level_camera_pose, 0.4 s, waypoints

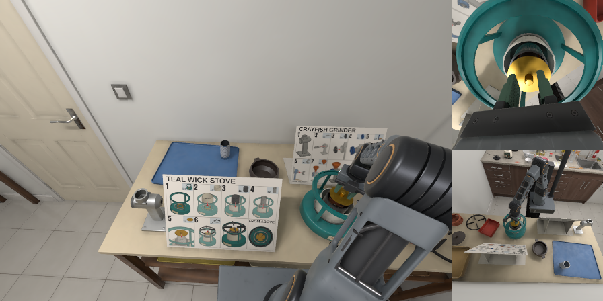R 445 561 381, 5 100 6, 78 0 -62, 34. Base. Head 2 43. Camera 751, 0 68 73, 100 0 0
R611640345505600506578500438034 B500500500 E500500

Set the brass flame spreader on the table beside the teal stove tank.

R611643345505600506578500438000
